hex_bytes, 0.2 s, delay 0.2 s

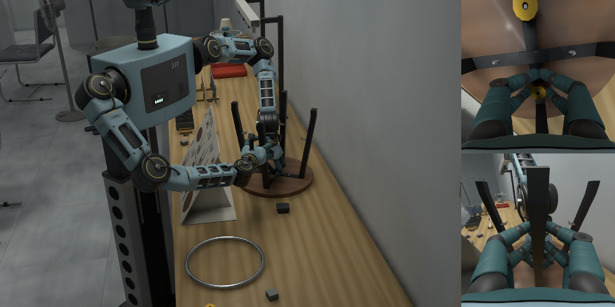R 67 806 1636, 35 0 94, 94 -1 -35, 15, tips 19 -15 131, 19 16 130, -19 16 130, -19 -16 130. L 104 981 1731, 4 100 8, 88 0 -47, 0, tips 19 8 127, 19 -5 126, -19 -19 131, -19 18 131. Base. Camera 1025, -2 46 89, 100 5 0

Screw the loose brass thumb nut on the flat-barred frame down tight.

800800800800800800FF78008008008008008008008008008008008007F38317FE7C2802AD8D6C8008278038007D78058007D180B80082480B800800800
